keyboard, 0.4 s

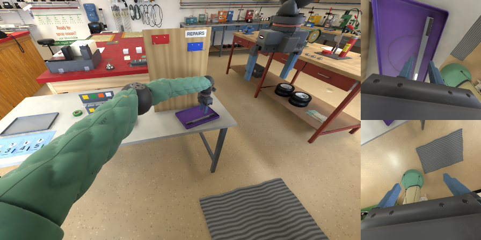R 270 185 433, 0 100 0, 99 0 10, 110. L 160 600 808, 0 100 0, 46 0 -89, 38. Camera 687, 0 65 76, 100 0 0

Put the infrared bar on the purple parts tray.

L> d3 r47 s15
